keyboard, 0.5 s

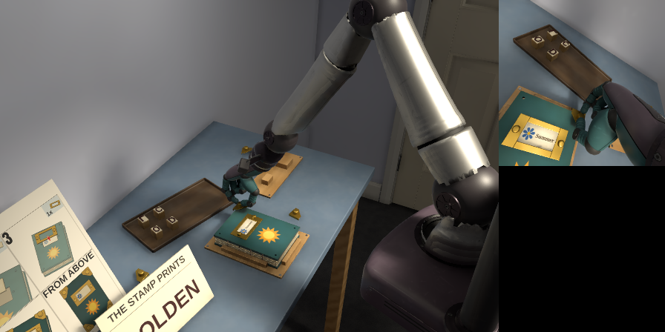R -24 843 1005, 4 99 -15, -80 13 58, 2, tips 18 34 106, 18 58 108, 6 45 63, -10 42 56, -22 42 51. Base. Camera 887, 0 58 81, 100 0 0

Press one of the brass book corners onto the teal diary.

> f2 s1 i7 j2 x2
